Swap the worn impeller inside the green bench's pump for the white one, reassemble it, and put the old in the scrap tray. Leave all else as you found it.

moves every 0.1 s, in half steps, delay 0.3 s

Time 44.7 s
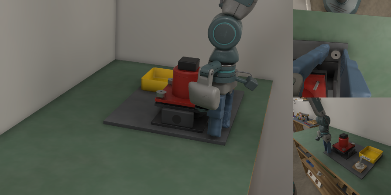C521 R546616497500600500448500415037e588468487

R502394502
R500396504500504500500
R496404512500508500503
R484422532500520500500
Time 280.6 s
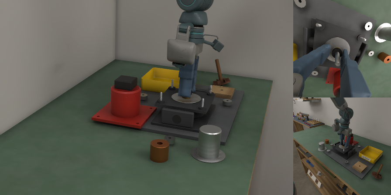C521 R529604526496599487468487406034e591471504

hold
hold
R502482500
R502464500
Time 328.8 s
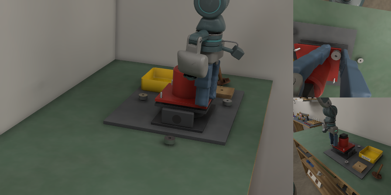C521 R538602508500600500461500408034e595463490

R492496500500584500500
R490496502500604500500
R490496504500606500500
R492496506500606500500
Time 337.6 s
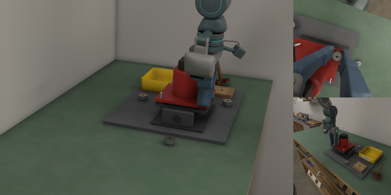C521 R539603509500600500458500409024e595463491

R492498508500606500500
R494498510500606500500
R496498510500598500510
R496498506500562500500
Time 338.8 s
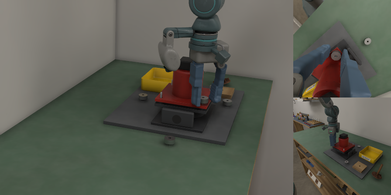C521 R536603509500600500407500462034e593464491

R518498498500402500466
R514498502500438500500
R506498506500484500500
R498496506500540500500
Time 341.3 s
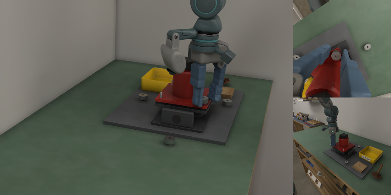C521 R536603509500600501417500445034e594464491

R512496502500438500500
R506496506500484498500
R496496502500540500500
R490496502500584500500
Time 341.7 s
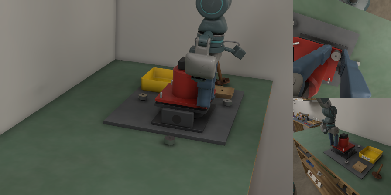C521 R539603508499600500474500403027e595462490

R488496502500604500500
R488496504500608500500
R490496508500608500500
R492496510502606500500
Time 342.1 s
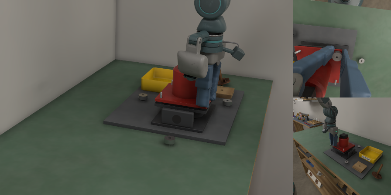C521 R538603509500600500442500419024e595463491

R494496512502606500500
R496496512500600500510
R496496508500564500500
R496496504502516500500
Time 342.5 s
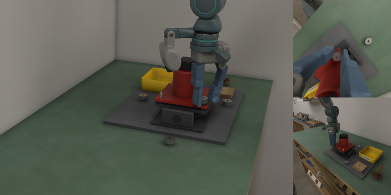C521 R536603510500600500401500484024e594464491

R502498496502458500500
R506498490500416500500
R510498486500398500500
R512498488500394500500
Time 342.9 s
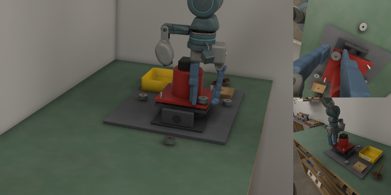C521 R535603512500600500401500516034e593465492

R514496490500394500500
R514496494500394500500
R516498496500394500500
R516498498500400500466
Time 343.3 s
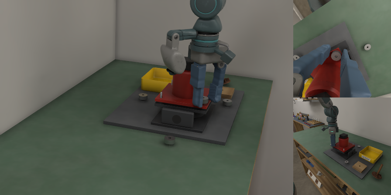C521 R536603509500600500417500445034e593464491

R512498502500438500500
R506498506500484500500
R498498504500540500500
R492496502500584500500
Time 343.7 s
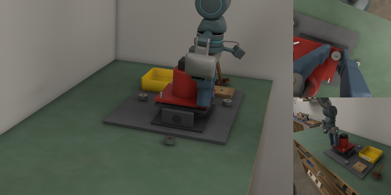C521 R539603508500600500475500403033e595463490

R492496502500604500500
R492496504500608500500
R492496506500606500500
R494496508500606500500
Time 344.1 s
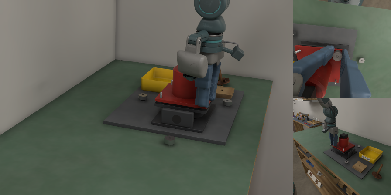C521 R538603509500600500442500419024e595463491

R496496508500606500500
R496496510500598500510
R496496506500562500500
R496496502500516500500
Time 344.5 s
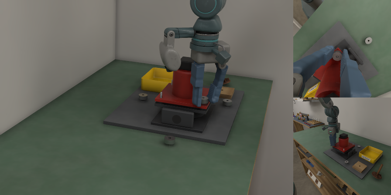C521 R536603511500600500401500484024e594464491

R500498496500460500500
R506498490500416500500
R510498486500398500500
R512498488500394500500
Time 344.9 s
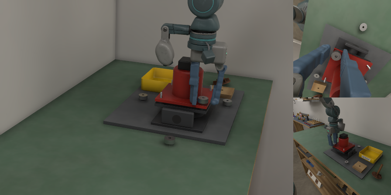C521 R535603511500600500401500516034e593464492

R512498492500394500500
R514498494500394500500
R518498496500394500500
R518498498500402500466
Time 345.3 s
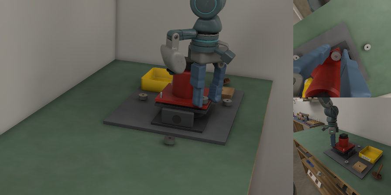C521 R536603509500600500417500445034e593464491

R512496502500438500500
R506496506500484500500
R498498504500540500500
R492498502500584500500
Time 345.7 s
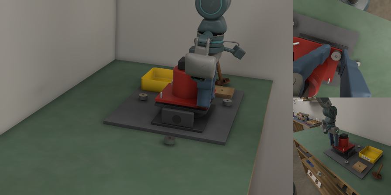C521 R539603508500600500474500403031e595463490

R490496502500604500500
R490496504500606500500
R492496506500606500500
R492496508500606500500
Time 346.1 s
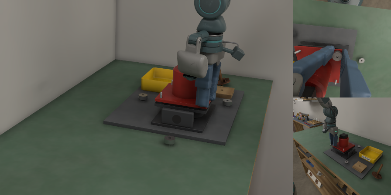C521 R538603509500600499442499419024e595463491

R494496510500606500500
R496496510500598500510
R496496508500562498500
R496496504500516498500
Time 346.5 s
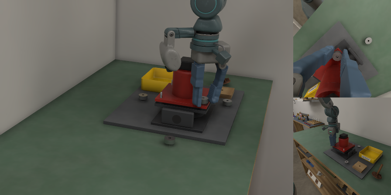C521 R536603510499600500401499484024e594464491

R500498496500460500500
R506498488500416502500
R510498486500396500500
R512498488500394500500
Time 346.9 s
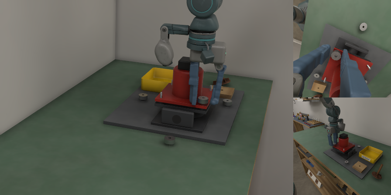C521 R535603512500600500401500516034e593465492

R514498490500394500500
R516498492500394500500
R516498496500394500500
R516498498500402500500
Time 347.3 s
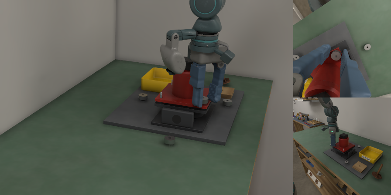C521 R536603509500600500417500445034e593464491

R512498500500438500500
hold
hold
R502496500500500500500
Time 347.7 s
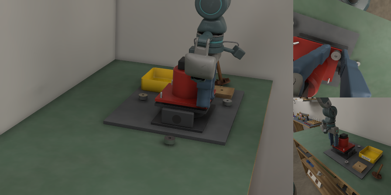C521 R539603508500600500475500403034e595463490

hold
hold
R504498504500500500466
R502498506500508500500
R498498506500544500500
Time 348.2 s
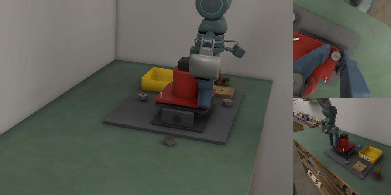C521 R539603508500600500479500402034e595463490

R494496502500584500500
R492496502500602500500
R492496504500606500500
R492496506500606500500
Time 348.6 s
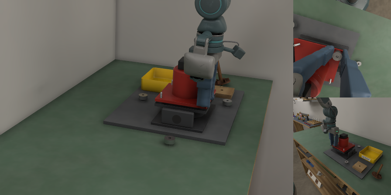C521 R539603509500600500458500409024e595463491

R494496508500606500500
R496496510500606500500
R496496510500598500510
R496496506500562500500
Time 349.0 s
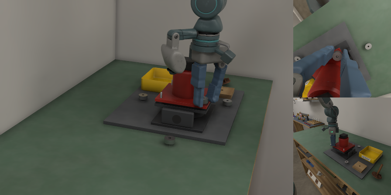C521 R536603510500600500406500465024e594464491

R496498502500518500500
R500498498500468500500
R504498496500430500500
R506498494500414500500
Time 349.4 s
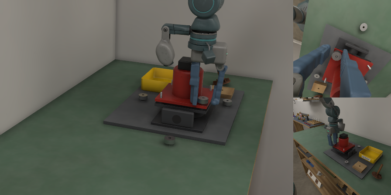C521 R535603512499600500402500521034e593464492

R508498492500410500500
R508496492500412500500
R508496494500412500500
R506498496500412500500
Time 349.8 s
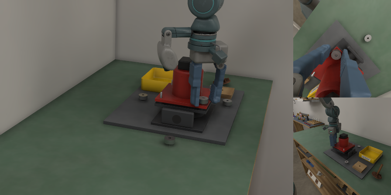C521 R535603511500600500404500472034e593465492

R506498496500418500466
R506498500500448502500
R506496504500488502500
R504498508500542500500
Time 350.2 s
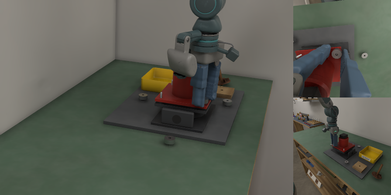C521 R536603509500600500441500419034e593464491

R500498508500584498500
R498498510500602498500
R500498510500606500500
R502498510502606500500
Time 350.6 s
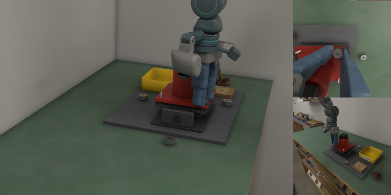C521 R536603510499600500436499423025e594464491

R504498510502598498510
R502498506500564498508
R498498500500518500500
R498498494502460500500
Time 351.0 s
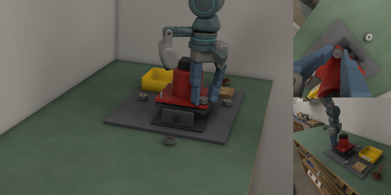C521 R536603512499600500401499489025e593464492

R500496490502416500500
R504496488500398500500
R508498488500394500500
R510498488500394500500
